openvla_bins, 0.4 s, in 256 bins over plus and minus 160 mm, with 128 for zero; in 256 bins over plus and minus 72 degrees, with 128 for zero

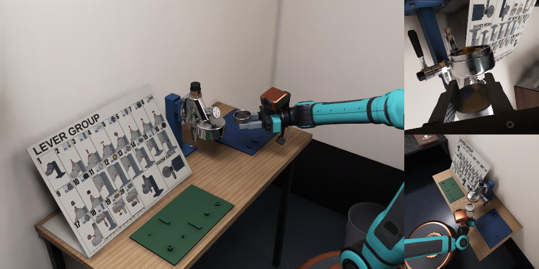R 131 -41 1398, -99 11 -5, 11 54 -83, 39. Base. Camera 906, -1 -84 -55

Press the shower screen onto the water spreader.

109 162 147 129 130 126 90 128 128 128
